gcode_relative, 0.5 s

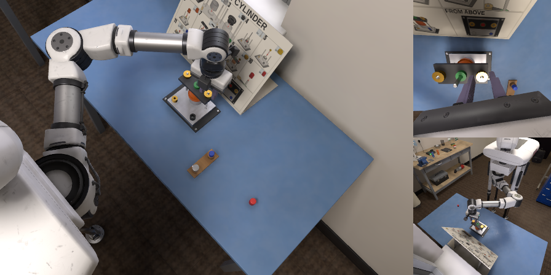R 724 36 135, 1 -1 -100, 22 -97 1, 32. Base. Camera 304 -289 1021, 32 23 -92, 72 -69 8

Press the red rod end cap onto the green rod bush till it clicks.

G91 G1 X-28.4 Y-79.7 Z12.5 A0.0 B-0.2 C18.9 S35.3
